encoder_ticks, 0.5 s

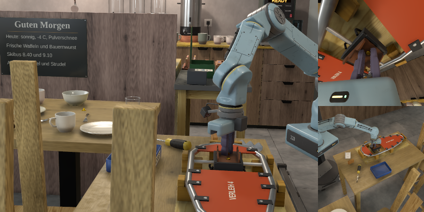R joints -12 55 35 74 -53 71 -94, 597 320 73, 0 0 -100, -80 -59 0, 14. Torso joints 485. Base. Camera 1077 1418 445, -25 -95 -21, -97 25 2
1906,2673,2449,2894,1449,2859,978,14,485,0,0,2048

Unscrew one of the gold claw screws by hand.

1831,2646,2316,2889,1583,2819,1617,14,485,0,0,2048
